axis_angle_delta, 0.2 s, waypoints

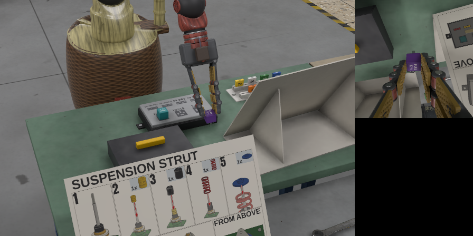R 742 165 955, 46 8 -88, -2 100 8, 27. Camera 1930 -206 1745, -81 19 -55, 23 97 0

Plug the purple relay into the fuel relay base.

position: -2.5 0.5 0.2; rotation: 0.52 0.03 -0.86 15.3; gripper: 0.0
